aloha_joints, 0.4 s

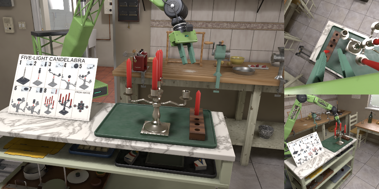R joints -13 27 93 -20 35 -141, 930 153 277, 47 -9 -88, -20 -98 0, 34. Torso joints 572. Base. Camera 1585 -669 511, -71 61 -34, 65 76 1
[-0.229, 0.477, 1.628, -0.353, 0.609, -2.469, 0.32, 0.572, 0.000, 0.000, 0.000]

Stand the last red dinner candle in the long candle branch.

[-0.266, 0.571, 1.614, -0.396, 0.526, -2.416, 0.32, 0.572, 0.000, 0.000, 0.000]
